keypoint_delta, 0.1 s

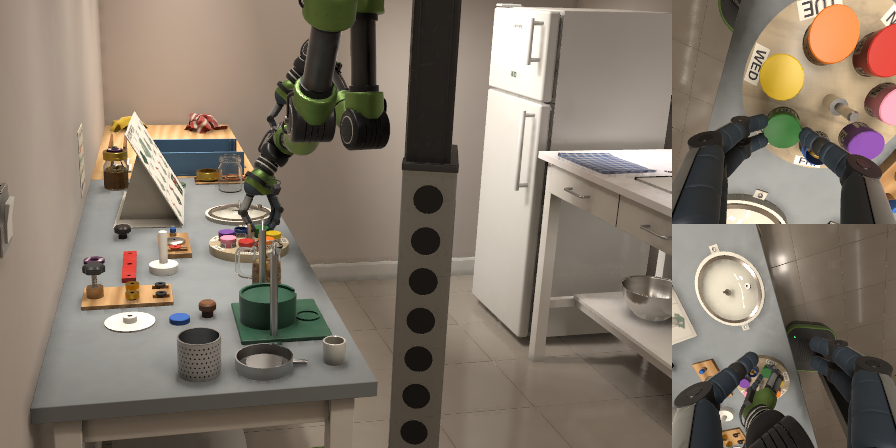R -115 402 2276, 0 100 0, 100 0 5, 56, tips 0 -37 145, 12 36 147, -12 36 146. L -182 614 2091, 0 100 0, -84 0 -54, 32, tips 0 25 144, 12 -25 146, -12 -24 146. Base. Camera 665, 1 28 96, 100 -3 0

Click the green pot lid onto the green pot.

R500500500495500501504500501t500501500i500500500m500500501 L500505499513500508488500492t500465483i500532486m500530487 B500500500
